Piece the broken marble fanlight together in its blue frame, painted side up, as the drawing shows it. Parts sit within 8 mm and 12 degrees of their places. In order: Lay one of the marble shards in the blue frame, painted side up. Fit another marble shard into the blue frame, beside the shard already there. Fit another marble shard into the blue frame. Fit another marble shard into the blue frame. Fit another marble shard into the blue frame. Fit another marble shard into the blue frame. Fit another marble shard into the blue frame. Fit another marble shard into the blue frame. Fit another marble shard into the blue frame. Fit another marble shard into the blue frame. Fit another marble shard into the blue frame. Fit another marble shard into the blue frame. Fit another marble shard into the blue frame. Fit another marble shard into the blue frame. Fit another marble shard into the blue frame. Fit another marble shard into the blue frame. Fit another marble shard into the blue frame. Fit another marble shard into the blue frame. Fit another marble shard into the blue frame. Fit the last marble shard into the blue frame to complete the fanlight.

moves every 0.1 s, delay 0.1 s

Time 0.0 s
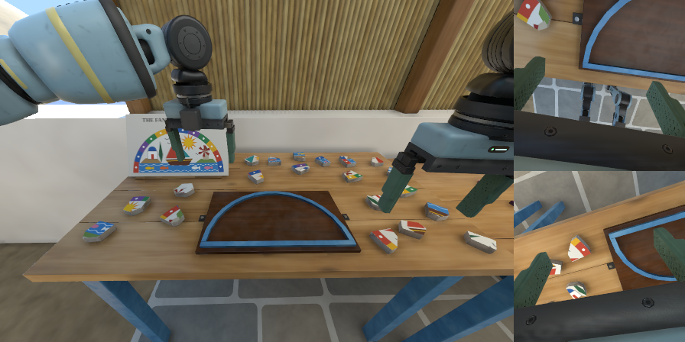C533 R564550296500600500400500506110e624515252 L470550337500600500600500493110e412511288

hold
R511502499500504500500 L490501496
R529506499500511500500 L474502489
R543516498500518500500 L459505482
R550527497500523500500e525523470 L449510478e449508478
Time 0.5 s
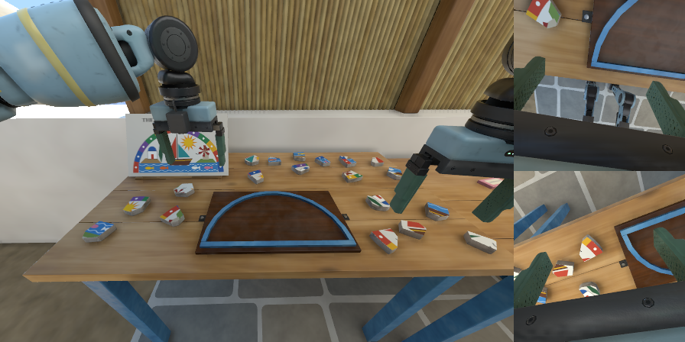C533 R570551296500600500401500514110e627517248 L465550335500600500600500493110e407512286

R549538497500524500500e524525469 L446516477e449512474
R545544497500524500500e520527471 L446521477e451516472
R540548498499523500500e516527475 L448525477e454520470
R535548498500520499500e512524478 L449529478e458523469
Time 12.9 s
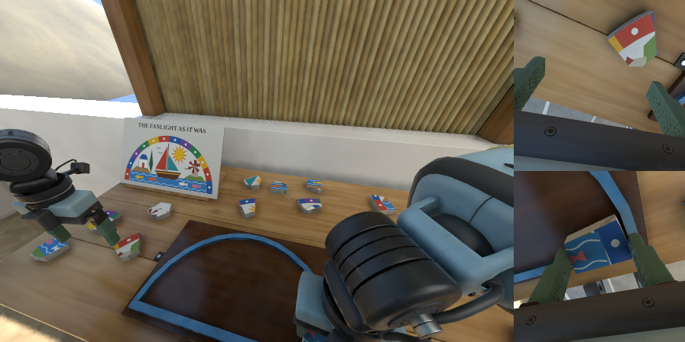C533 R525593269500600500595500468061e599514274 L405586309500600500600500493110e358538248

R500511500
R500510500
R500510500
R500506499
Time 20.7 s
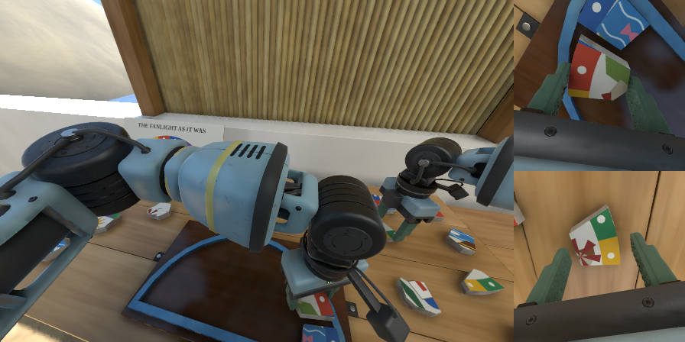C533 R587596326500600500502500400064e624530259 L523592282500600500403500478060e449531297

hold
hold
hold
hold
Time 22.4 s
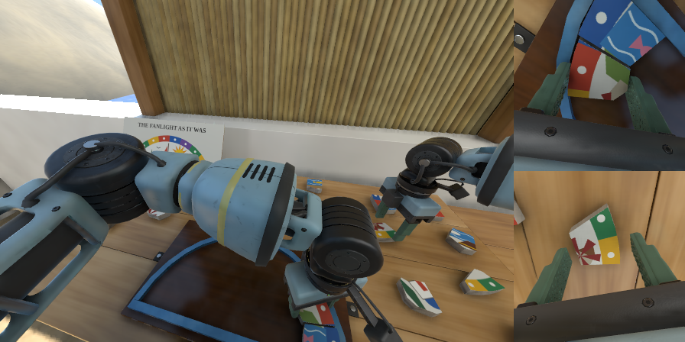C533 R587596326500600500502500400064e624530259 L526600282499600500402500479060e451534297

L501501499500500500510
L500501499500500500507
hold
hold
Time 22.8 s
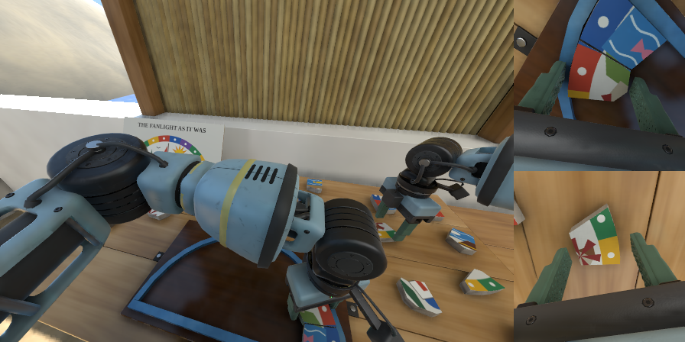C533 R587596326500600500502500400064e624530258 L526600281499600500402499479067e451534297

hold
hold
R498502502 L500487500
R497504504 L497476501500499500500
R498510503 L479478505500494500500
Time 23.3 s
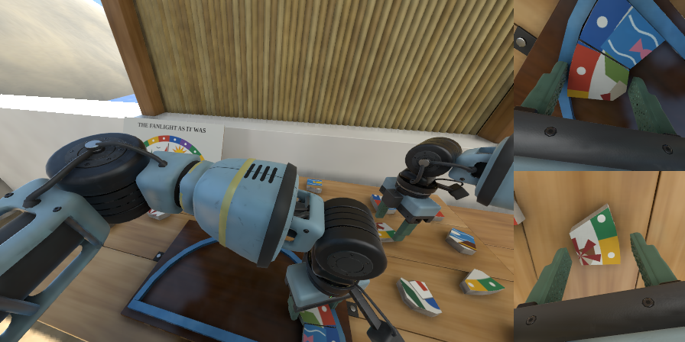C533 R587596326500600500502500400064e624530259 L526599281499600500402499479067e451534297

R500514501 L458487509499489500500e455489503
R500513500 L445494512499484500500e444491501
R499508500 L440498512500480500500e439494497
R500505500 L439500511500478500500
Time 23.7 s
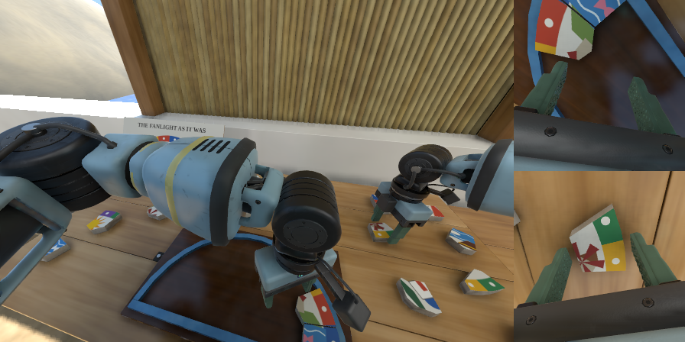C533 R586601327500600500502500400064e623532260 L510591285500600500406500465067e434529297

R501501500500500499462 L439500512500476501500
L439501512499474501500
R500500500500500500500 L439500512500473501500e440501477
L438500513500472501500e441500471
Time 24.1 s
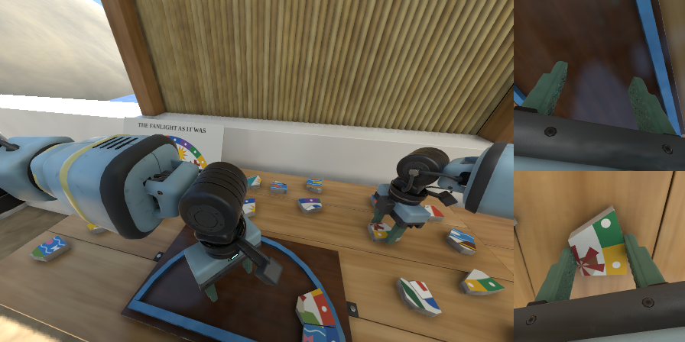C533 R587603327500600500502500400051e623532260 L484591290500600500425500434067e407530293

L439500513500472501500e444503467
L439501512500471501500e449507464
L439500512500470501500e453509461
L440500512500470500500e458511459
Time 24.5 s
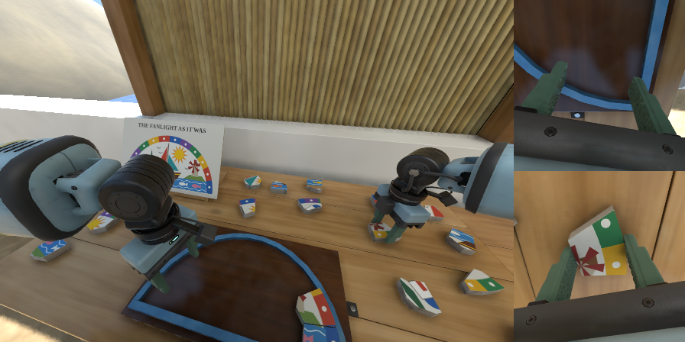C533 R587603327500600500502500400051e623532260 L457591296500600500460500408067e382531278

L439500513500470500500e462511457
L439501513500470501500e470510460
L439501513499471501500e475510462
L439500513500472501500
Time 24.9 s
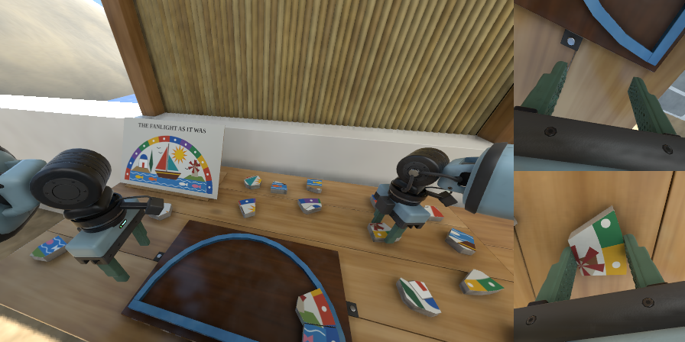C533 R587603327500600500502500400051e623532261 L430591302500600500505500400067e365536260

L439500512500472501500
L440500512500473501500
L439500513500474501500
L439500513500475501500
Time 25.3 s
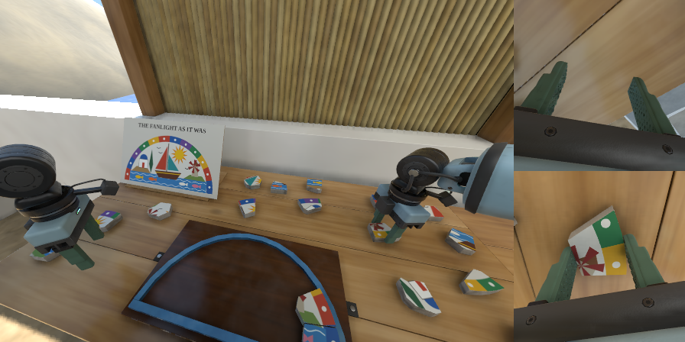C533 R587603327500600500502500400051e623532261 L404591307501600499546499411067e357541245

L440501512500477501500
L443504512500480501500
L449507511500483501500
L464512508501488501500
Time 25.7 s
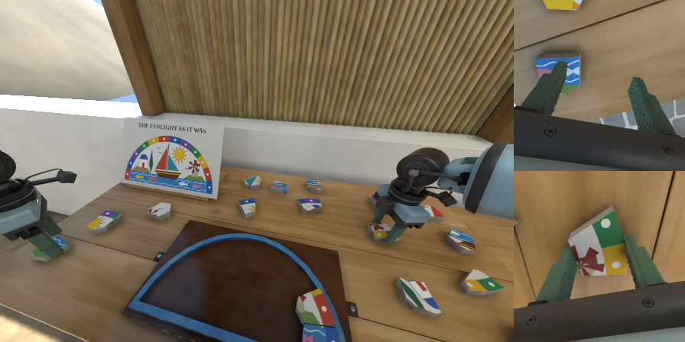C533 R587603327500600500502500400051e623532261 L380592312501600499571499430067e355544239

L480515505501493501500
L492511503
hold
L500500501500500500500
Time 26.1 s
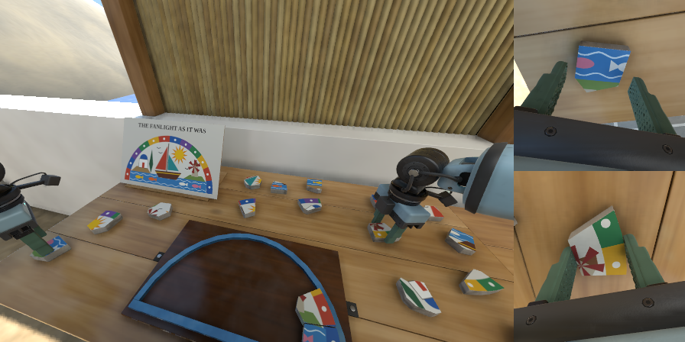C533 R587603327500600500502500400051e623532261 L367597315500600500582499442067e355545238

hold
hold
R499486500 L501500500
R497473499500498500500
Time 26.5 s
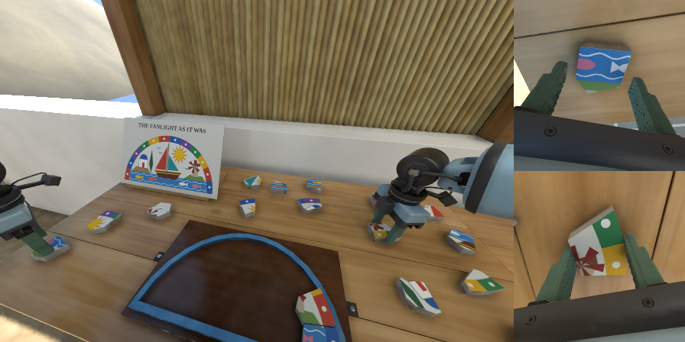C533 R587603327500600500502500400051e623532261 L366597315500600500582499442067e355545239

R484468493500488500500
R468472484500475500500e496485499
R455483478500464500500e493488503 Le500498500
R449493476500456500500e490492508
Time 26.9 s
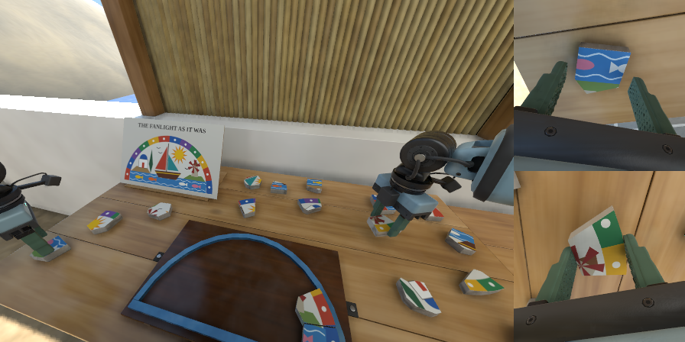C533 R579591323500600500521500402051e623527260 L367597315500600500582500442067e355545238

R449498475499452501500e487495512
R450499475499452501500e486496513
R451500476500452501500
R451500476500451500500
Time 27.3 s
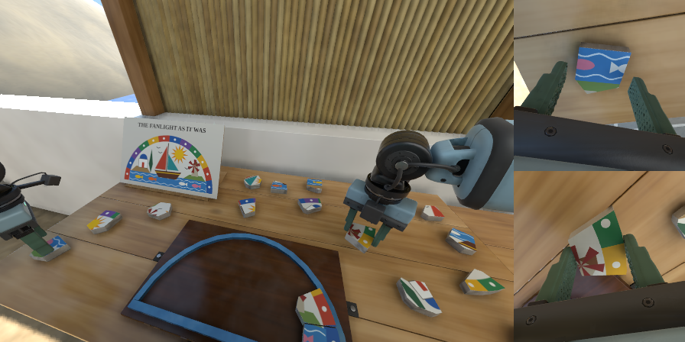C533 R561589314500600500573500431051e617524264 L367597315500600500582500442067e355544238

R450500476500451500500
R449500475500452500500e471497521
R451501476500457501500e469497520
R455502478500464501500e470498518
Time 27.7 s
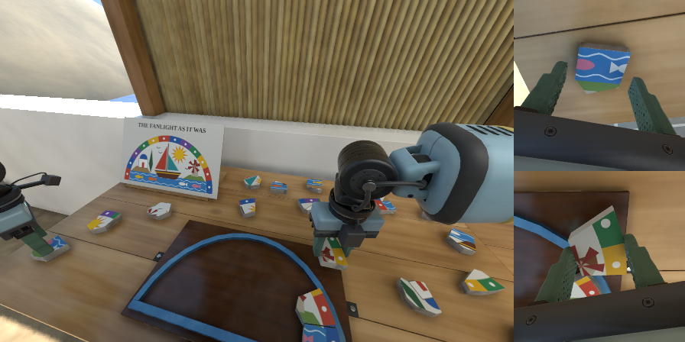C533 R536590302501600500600499507051e607524273 L367597315500600500582500442067e355544238

R466506483500475501500
R478508489500485500500
R490505495499493500500
hold
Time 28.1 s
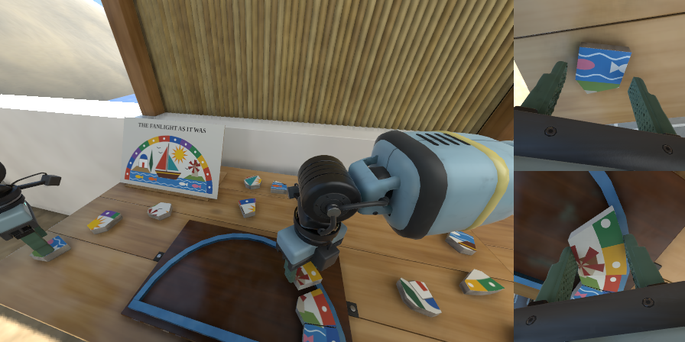C533 R522592294500600500589500545051e596524279 L367597315500600500582500442067e355544238

hold
R501500500
hold
R500500500
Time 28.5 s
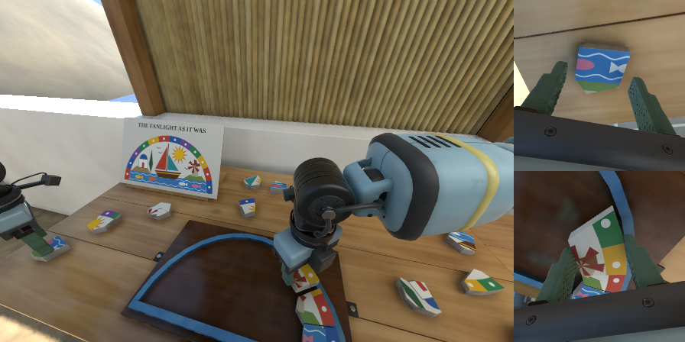C533 R520592294500600500588500548051e595524280 L367597315500600500582500442067e355544238

R500501500501499500500
R500503500
R501505499500499500500
R501508500
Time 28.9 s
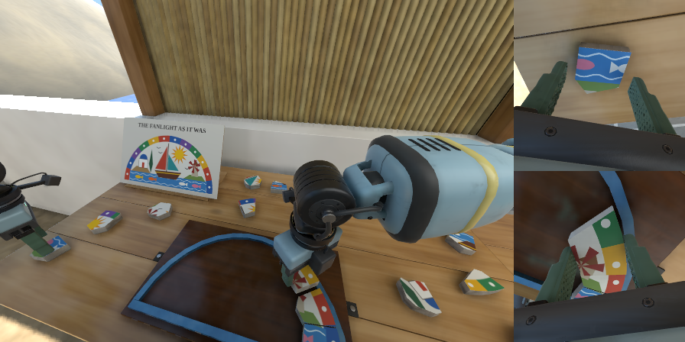C533 R520594294500600500587500549051e595525280 L367597315500600500582500442067e355544238

R500509500
R500509500
R500509500
R500510500
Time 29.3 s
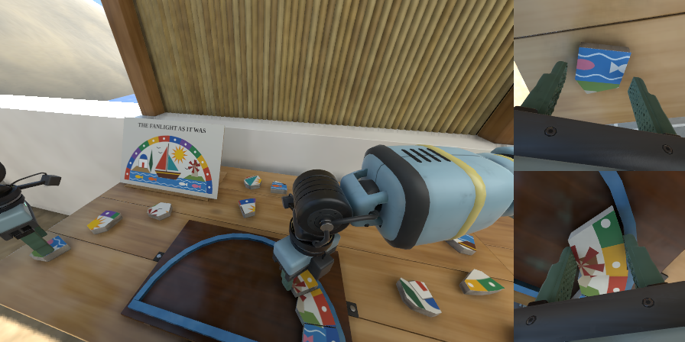C533 R521598294500600500587500549051e595527280 L367597315500600500582500442067e355544238

R500507500
R501503500
R502501500
R503501500
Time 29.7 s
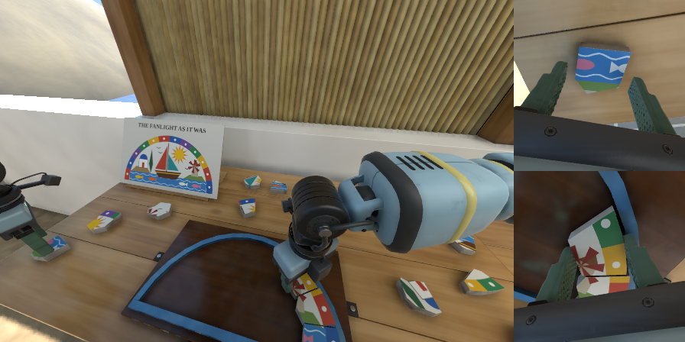C533 R521600294500600500587500549051e595528281 L367597315500600500582500442067e355544238

R503501500
hold
R501501500500500500510
R501501500500500500507
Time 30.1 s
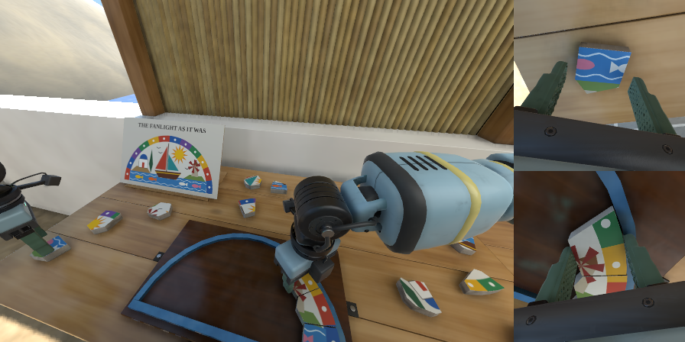C533 R521600294500600500587500549051e596528281 L367597315500600500582500442067e355544238

R500501500
hold
hold
hold
R500486500 L501505501
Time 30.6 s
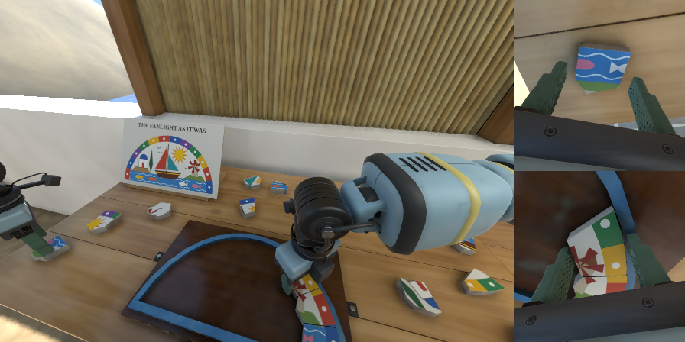C533 R521600293500600500587500549058e596529281 L367597315500600500582500442067e355544238

R504474501 L501510501
R522477505500501500500e519488486 L501510501
R541488509499502500517e534496479 L501507501
R554495511499504500500e542502473
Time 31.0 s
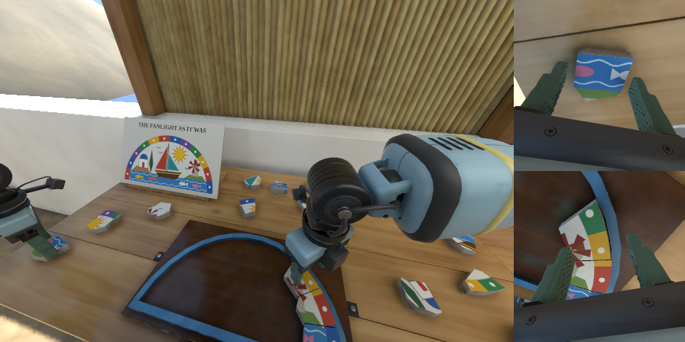C533 R525592294500600500587500549058e600525277 L367600315500600500582499442067e355545239

R558498512500505500500 L500500500500500500461
R558500513500505500500
R559501513500505499500
R559501514500506499500
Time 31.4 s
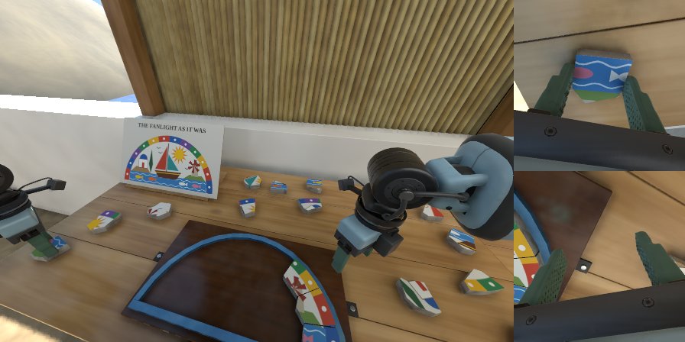C533 R553591301499600500591501542075e618528265 L367601315500600500582499442053e355545239

R559500514500506499500e526506469
R559500513500506500500e522507471
R559499513500506500500e519508473
R559500513500507499500e515508477
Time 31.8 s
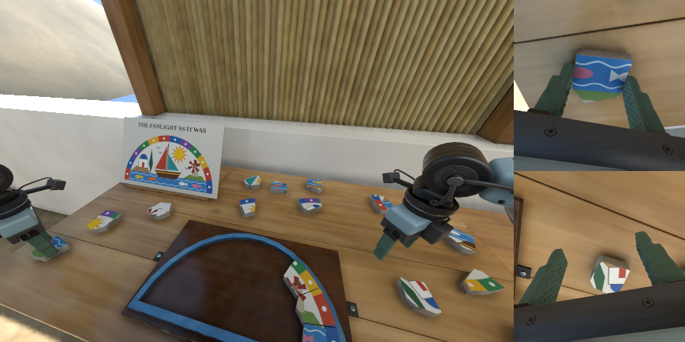C533 R579591307499600500594501534075e630532251 L367601315500600500582499442052e355545239

R559501513500507499500e511505481
R559500513500506499500
R559499514500506499500
R559500513500506499500
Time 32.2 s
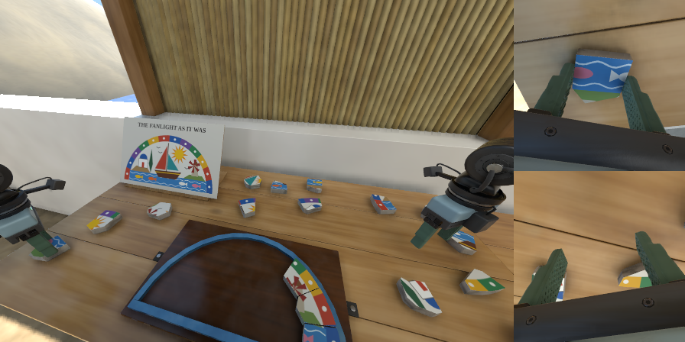C533 R601591312500600500597500526075e635534242 L367601315500600500582499442052e355545239

R558501513500505499500
R555504513501504500500
R549508511501504500500
R534512508500503499500e497500506
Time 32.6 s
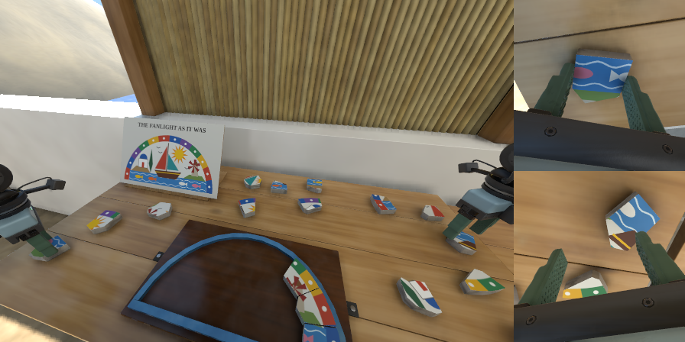C533 R626591318499600500598501518075e637537241 L367601315500600500582499442052e355545239

R518515505e498502505
R507509503e499502502
R502504501
hold
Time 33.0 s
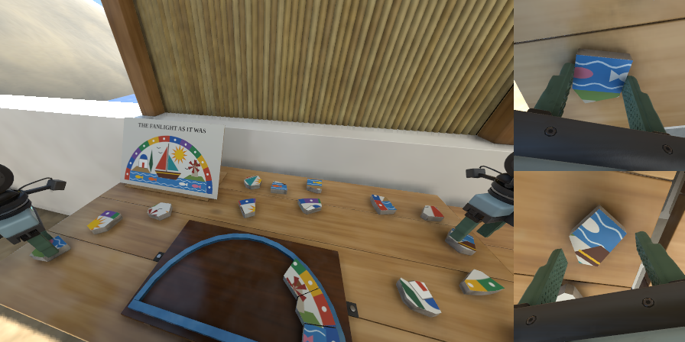C533 R637597320500600500599500515075e636538243 L367601315500600500582499442052e355545239

hold
hold
L501487500
L503475499500501500500
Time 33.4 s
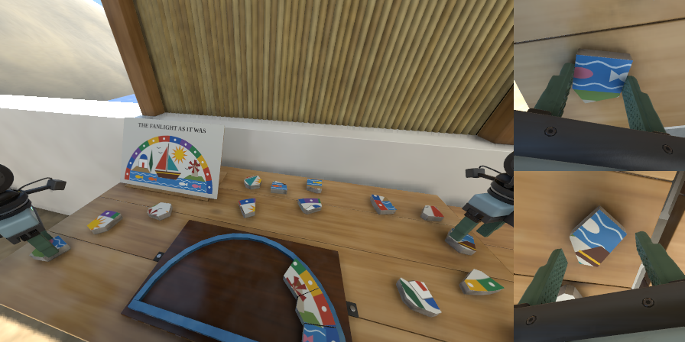C533 R637597320500600500599500515075e636538243 L367601315500600499582499442052e355545239

L516470496500507500500
R500500500500501500500 L532473492500515500500
L545482489500521500500
L553492486500525500500
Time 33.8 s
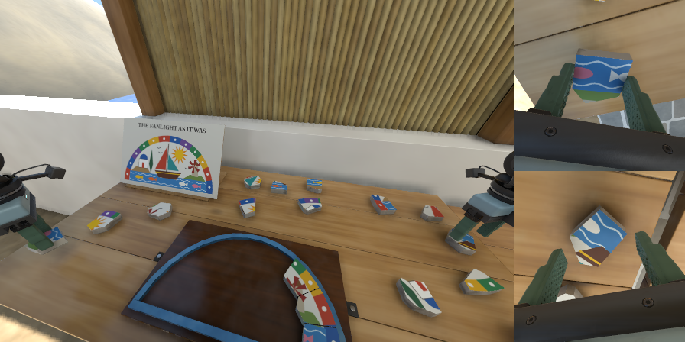C533 R636597320500600500599500515075e636538243 L376589313500600500572500431052e355543239

L557498484500528500500
L557499485500530499500e505493512
L557500485499532499500e507490517
L557500485499534499500e509490522
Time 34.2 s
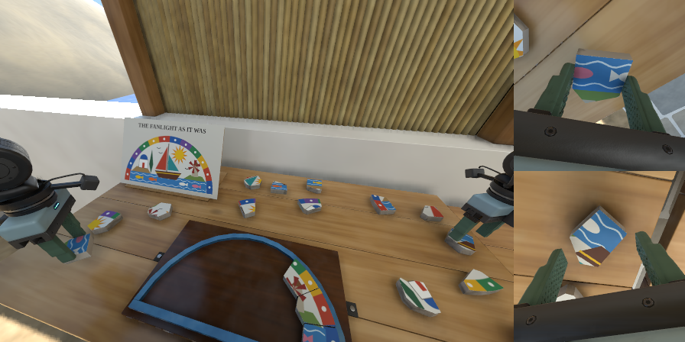C533 R637597320500600500599500515075e636538243 L401588306500600500536500407052e356542242

L557500484500535499500e512491526
L557499484500536499500e516488530
L557500484500537499500
L557500485500537499500
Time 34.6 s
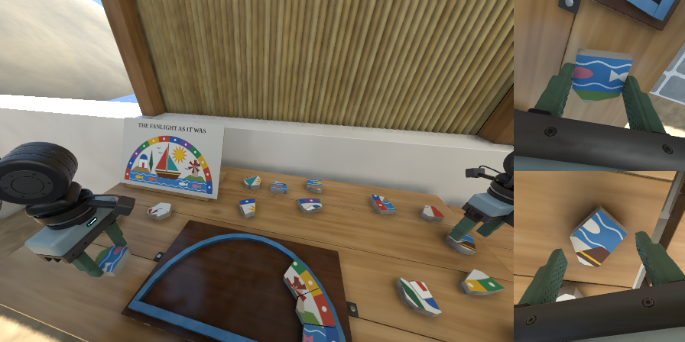C533 R636597320500600500599500515075e636538243 L425588299499600500483500401052e361537253

L557499485500537500500
L557500485499537500500e533486541
L557500485499537499500e539486540
L557499485500537499500e543490539
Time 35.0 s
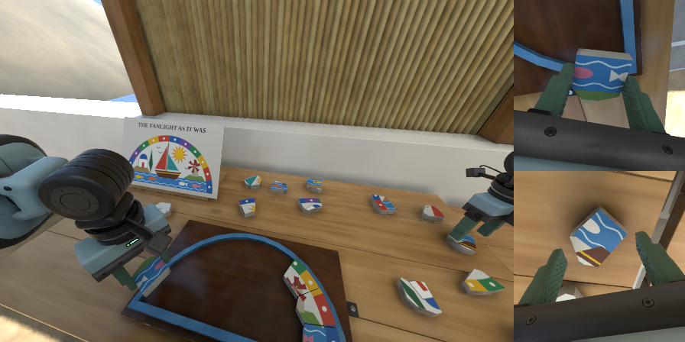C533 R636596320500600500599500515075e636538243 L447588293499600500439499421052e374531270

L556499485500536499500e549493537
L557500485500535499500e551494534
L557500485500534499500e556495530
L557500485500532499500e559495525
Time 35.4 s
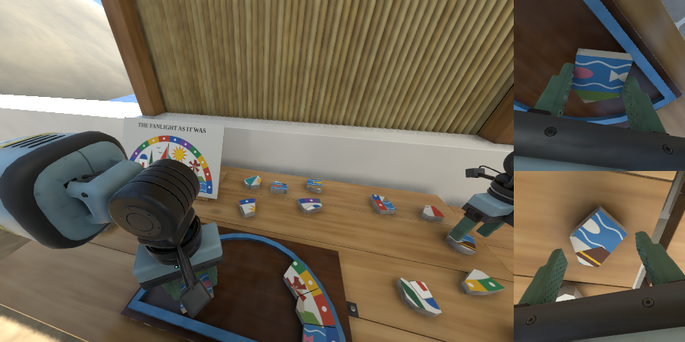C533 R636597320500600500599500515075e636538243 L472588286499600500406499465052e395528287

L556500485500530499500
L555500485500528499500
L552501486500524499500
L547502488500520500500e552500505
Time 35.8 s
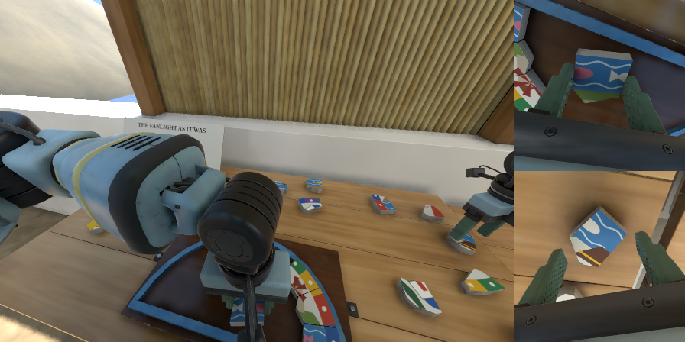C533 R636597320500600500599500515075e636538243 L499588278500600500401500516052e421527296

L535505492500515500500
L522508495500509499500
R500500500 L510506498500504499500
hold
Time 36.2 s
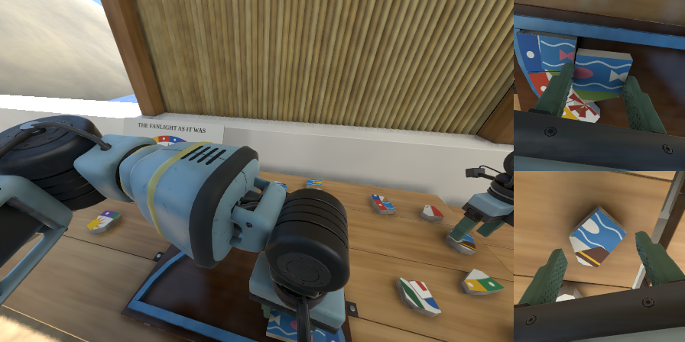C533 R636597320500600500599500515075e636538243 L512591275500600500406500535052e438529297

hold
L499501499
L498502499500500500500
hold
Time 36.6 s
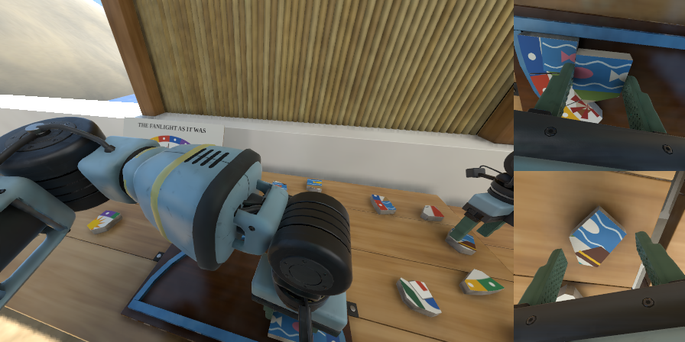C533 R637597320500600500599500515075e636538243 L512592274500600500406500535052e439529298

L499501500
L500505500
L500510500
L500512500
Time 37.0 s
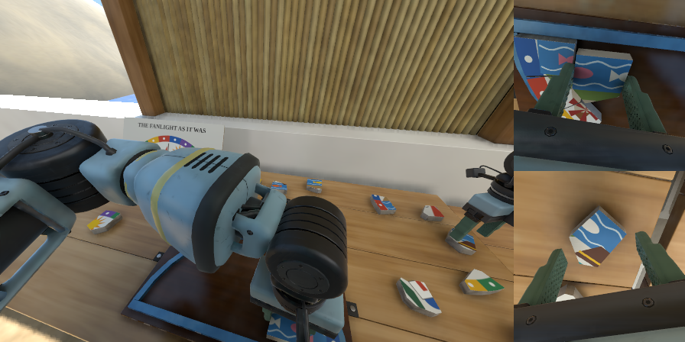C533 R637597320500600500599500515075e636538243 L512593274500600500406500535052e439530298

L500510499
L500506499
L501502499
hold
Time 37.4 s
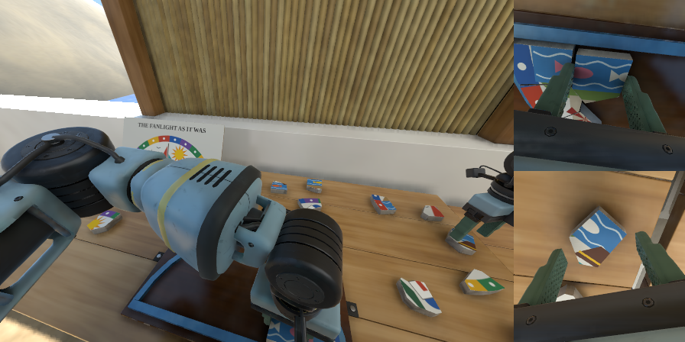C533 R637597320500600500599500515075e636538243 L512597274500600500406500535052e439533298

L501499499
hold
L500500499500500500510
L500500500500500500507
